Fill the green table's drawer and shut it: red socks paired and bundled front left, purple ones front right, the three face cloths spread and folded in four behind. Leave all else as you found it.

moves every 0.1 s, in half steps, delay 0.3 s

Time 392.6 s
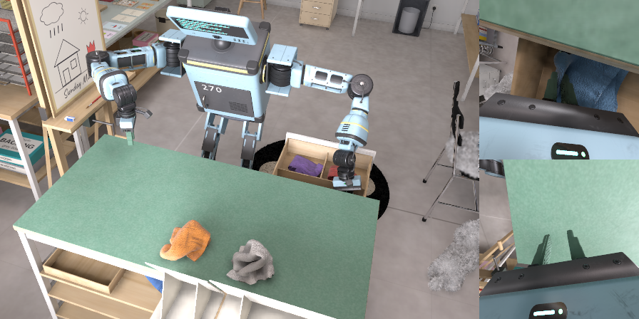C539 R402772612500600500508500400031e361721678 L633833592522592468407530522009e635729662

hold
L501504502500500500510
L501500502500500500526
L501488502
L497472505502500499512
L493460510503500503500
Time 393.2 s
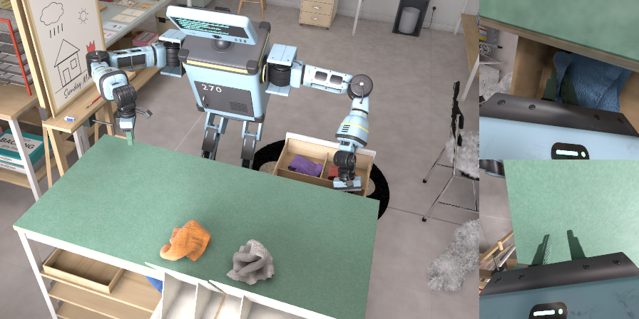C539 R402772612500600500508500400031e361721678 L633834592522592468407530521018e635729661

L489452514502502508500
L487452514503504510500
L487454514505504511500
L487454514505502511500
L487452514507502510500
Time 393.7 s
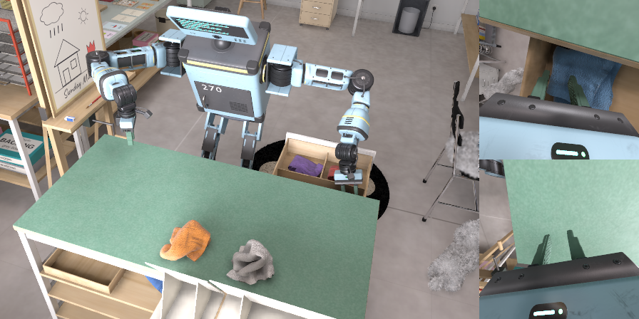C539 R402772612500600500508500400031e361721678 L631824594519593469406526523037e637727668

L487452514507502510500
L487452512508504512500
L489452512510504512500
L489452512510502512500e501500516
L488452510509502510500e500504515
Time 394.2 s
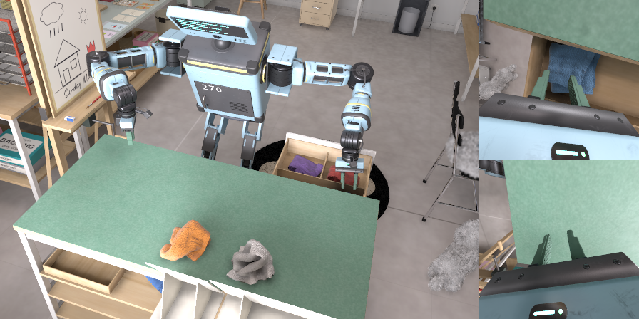C539 R402772612500600500508500400031e361721678 L628813597509596473405516526037e638725678

L488452508507504510500e500504513
L492462507507502508500
L495470504506502507500
L497486503
hold
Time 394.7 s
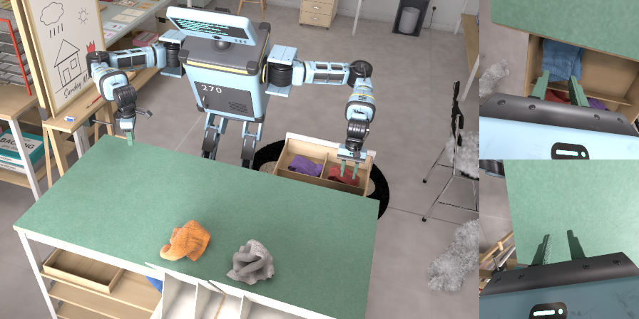C539 R402772612500600500508500400031e360721678 L624798600497598482405503530037e638725683

L500500500
hold
L498500499500500500503
L480494495
L458484493502504499500
L433474490502506499500
L413470488501508498500
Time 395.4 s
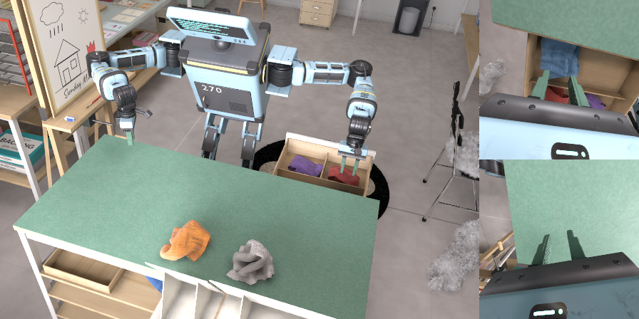C539 R402772612500600500508500400031e360721678 L624795601495599484405500530037e638724683

L404468486503510497500
L404468486504510499500
L406470486504508499500
L406472484504508499503
L405476482504510499500
